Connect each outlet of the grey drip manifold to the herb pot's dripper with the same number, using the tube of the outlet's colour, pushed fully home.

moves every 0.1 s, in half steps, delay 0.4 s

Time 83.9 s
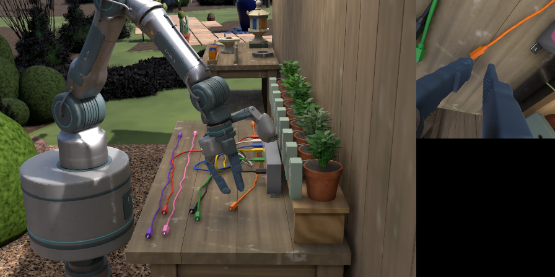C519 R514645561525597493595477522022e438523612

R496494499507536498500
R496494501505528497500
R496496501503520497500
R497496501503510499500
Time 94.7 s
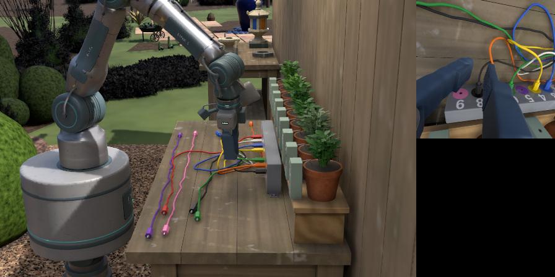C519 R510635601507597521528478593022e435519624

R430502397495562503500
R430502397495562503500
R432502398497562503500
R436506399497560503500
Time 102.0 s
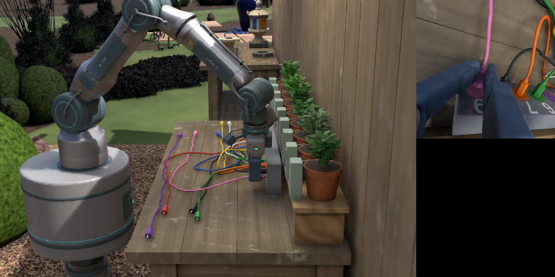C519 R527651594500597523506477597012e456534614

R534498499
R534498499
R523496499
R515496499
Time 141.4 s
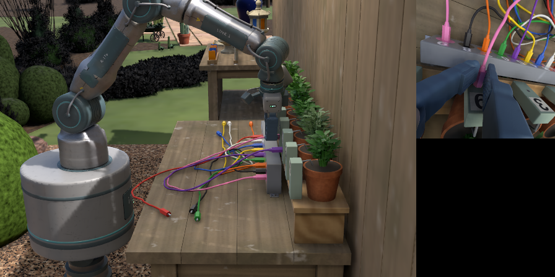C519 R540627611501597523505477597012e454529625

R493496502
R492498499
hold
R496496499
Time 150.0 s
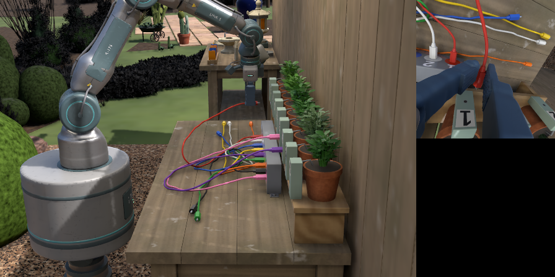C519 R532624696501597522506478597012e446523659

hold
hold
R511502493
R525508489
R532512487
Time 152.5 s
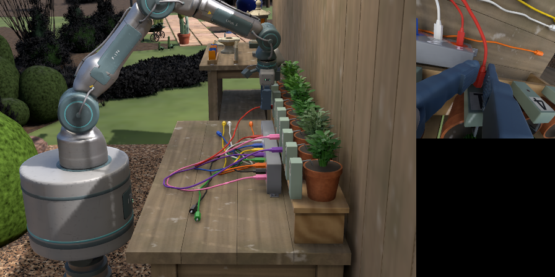C519 R544627693500597523506477597012e458531659

R494498498
R492498498
hold
hold
R496496499500500500500
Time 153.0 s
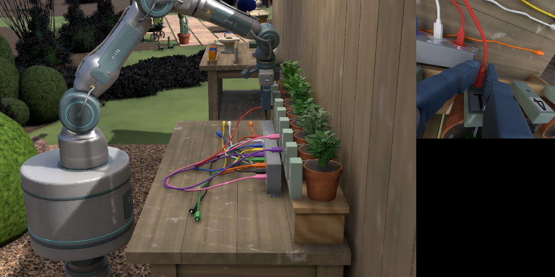C519 R544627693501597523506477597012e456529659

hold
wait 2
R498498499
hold
hold
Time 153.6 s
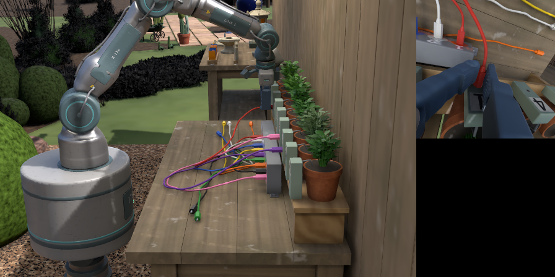C519 R544627693502597523505477597012e456529659

hold
R496498499500500500510
R494496498
R492496499
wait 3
R494492498
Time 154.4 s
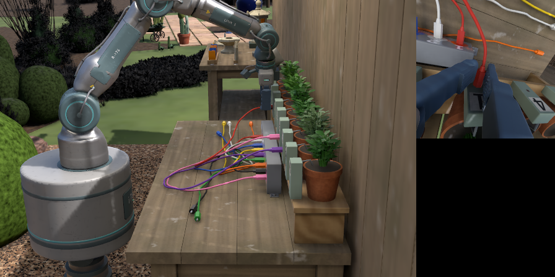C519 R544627693502597522505477597022e456529659

R485480499
R474468502499494502500
R461466508497482501500
R453472516496468501500
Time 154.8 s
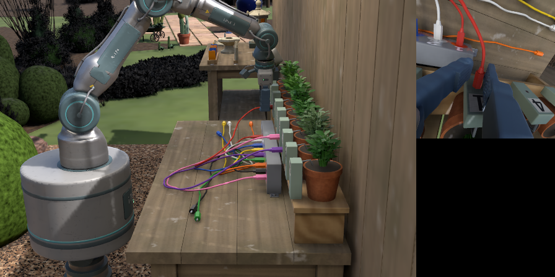C519 R544627693502597522505477597022e456529659

R444486524494454498500
R441500527494446500497
R440504529494440500500
R440504529492438498500
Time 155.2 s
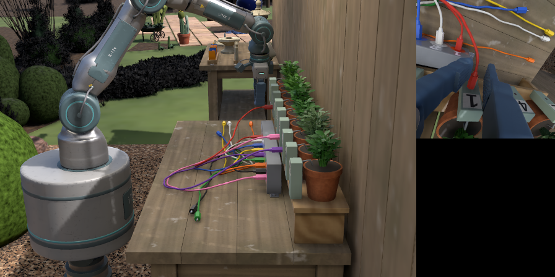C519 R536620695499598521493479598022e450525659

R438504528493440496500
R440506529495440496500
R446512529495440496500
R453518527495442496500
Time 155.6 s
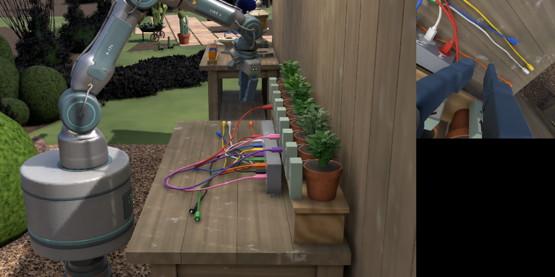C519 R525621701493599515457484589019e446523661

R456524526495442496500
R460530527497442495500
R466538527497442495500
R469542525497444495500
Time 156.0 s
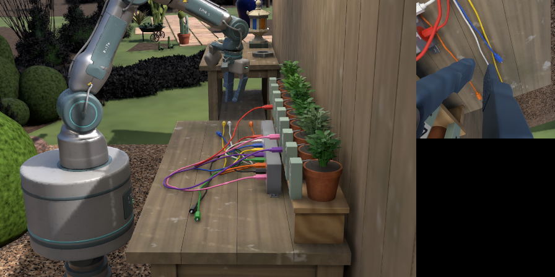C519 R513624707492599507421490561019e440520665

R471544524500446494500
R474540523502448494500
R479534520502454494500
R482528517499462496500
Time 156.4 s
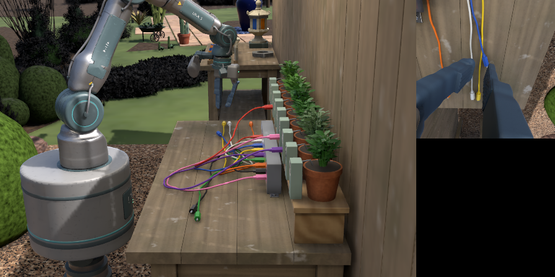C519 R504633714495600500401495516019e437520670

R485522514501472496500
R489514509501482498500
R493504502501490498500
hold
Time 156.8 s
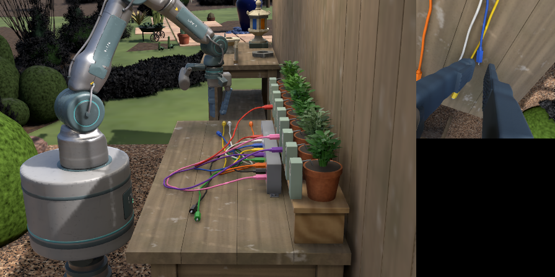C519 R500640718499600500401499484019e437521673

hold
hold
R504514489
R511530480
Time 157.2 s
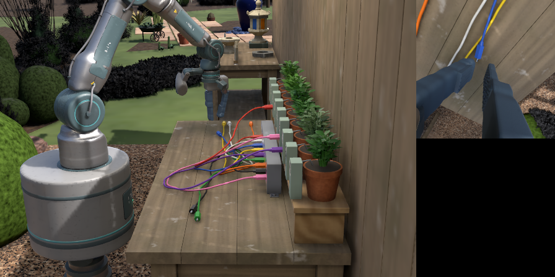C519 R498643720500600500404500471019e436521675

R515540473
R515542473
R509540480
R504532487
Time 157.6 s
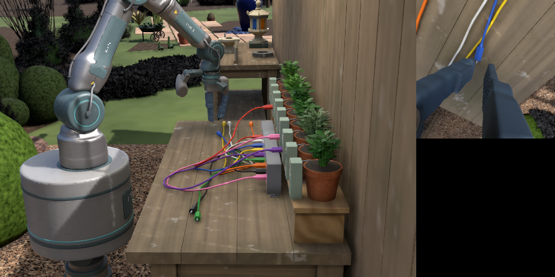C519 R499646719500600500404500472019e437522675

R494524492500500500500
R487516494
R475508492
R466502489499500504506
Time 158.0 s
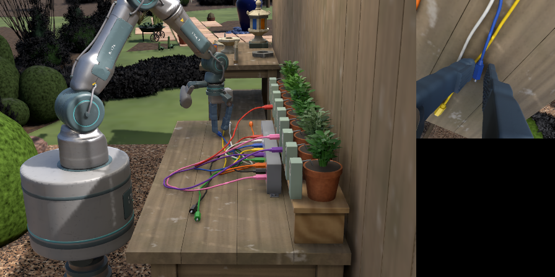C519 R502656714500600500404500472019e444526676

R471498491498500514500
R489500496495500522500
R499500497495500522500
R501502498494500517476
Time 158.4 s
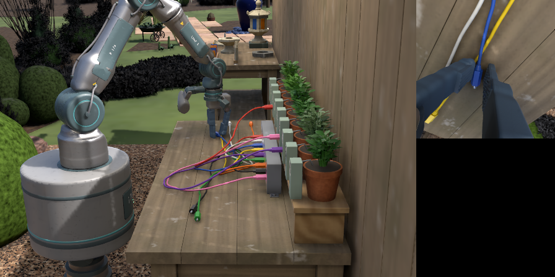C519 R499659713500600500404500472019e444526676

R501504498496500511500
hold
hold
hold
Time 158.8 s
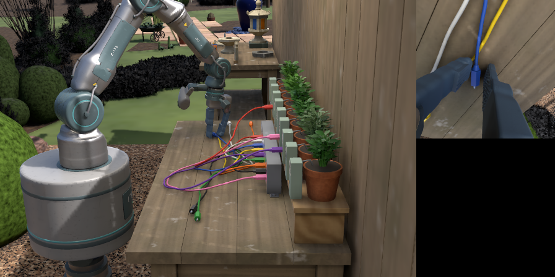C519 R496658712486599497405486472024e446528677

hold
hold
hold
R497484497
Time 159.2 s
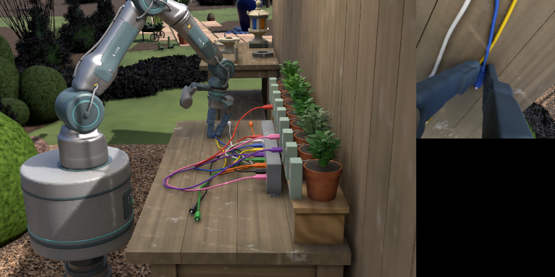C519 R496658712483598495406482472011e449529678

R497464495500502500500
R501444492501510498500
R501434485500522500500
R504436476499536502500
R508442469499546502500
R510446463499554502500
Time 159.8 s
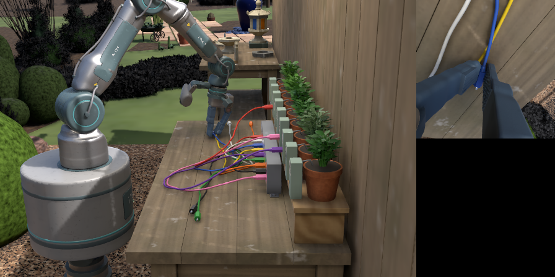C519 R496655712483598495405482473011e447528677

R509444461502558501500
R509444461502560501500
R507444460499560502500
R510446457499560502500
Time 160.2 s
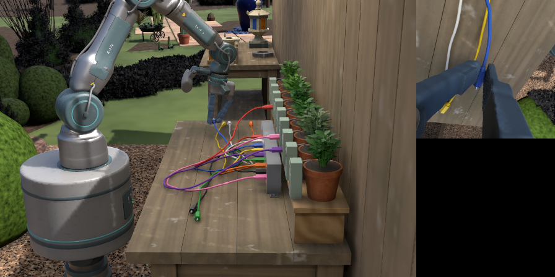C519 R498642707482598499402482497011e442523670

R511448453501560503500
R514456446502560501500
R514464437500560500500
R516472425500558500500
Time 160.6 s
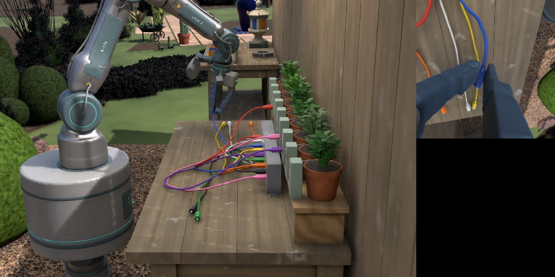C519 R500629698483598509413480545011e435517660

R521478416502558501500
R522486406502560501500
R524492401500558500500
R528498402498554499500
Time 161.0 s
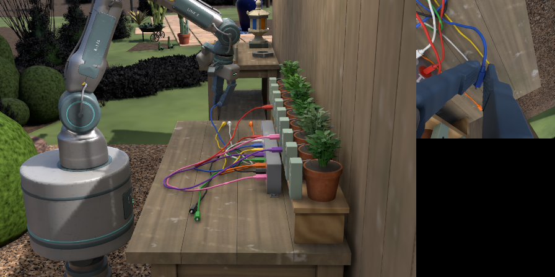C519 R504621688487598516438479576011e430515655

R533502406498548499500
R544508411498536499500
R551514420498522499500
R551520435498510499500
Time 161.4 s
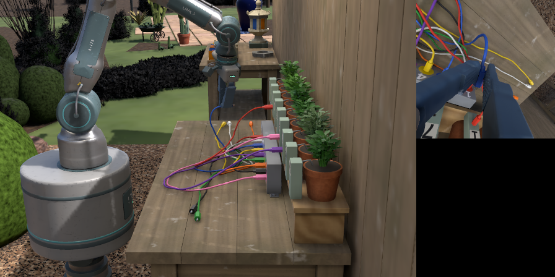C519 R509618668495597522477477595011e427513647

R546520450
R537514464
R526510477
R513504487
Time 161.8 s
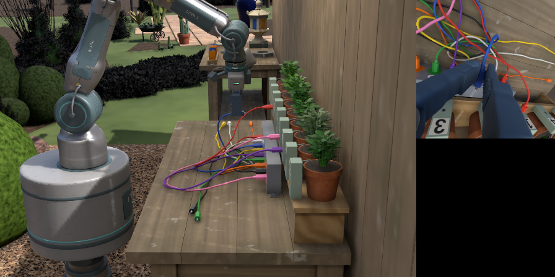C519 R519620649501597523505477597011e433515642

hold
hold
hold
hold
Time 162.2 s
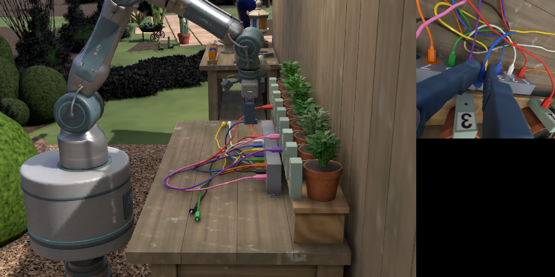C519 R527624641501597523506477597011e441519638

hold
R497498503
hold
hold
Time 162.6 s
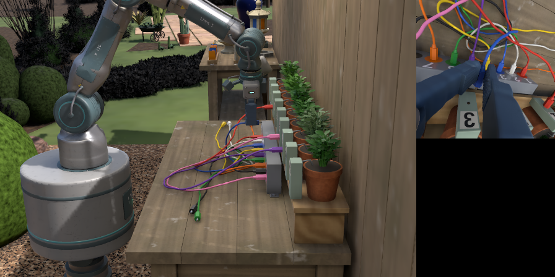C519 R528624640501597522506478597011e442520638

R499496502
hold
R497498501
R500500500
R512504496
R526506492
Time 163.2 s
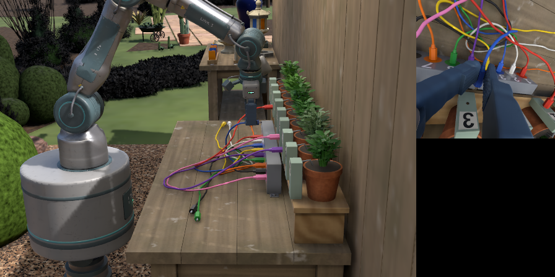C519 R528624640501597522506478597011e442519638

R532508492
R532506493
R527502494
R524500497
